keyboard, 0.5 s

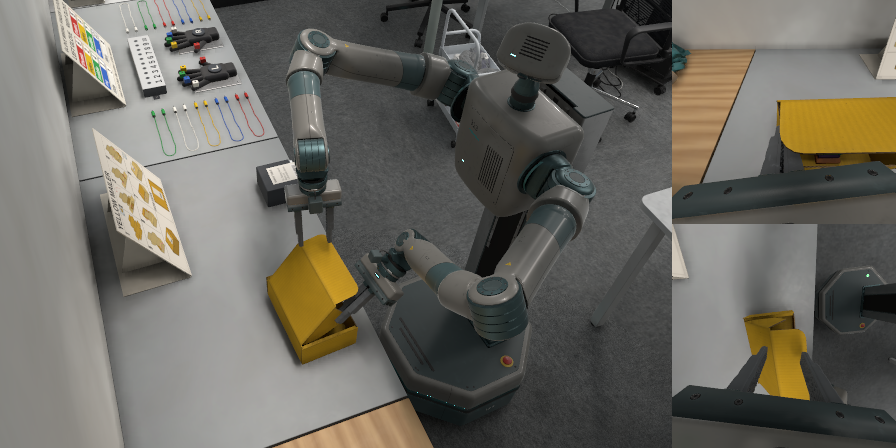R -6 1179 990, 5 99 -10, 98 -3 19, 61. L 62 1295 834, -65 69 -33, -51 -7 86, 2. Base. Camera 1427, 3 75 66, 100 -4 0

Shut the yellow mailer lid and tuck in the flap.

R> d17 f18 s31 i5 q11 l3 L> s1 x2
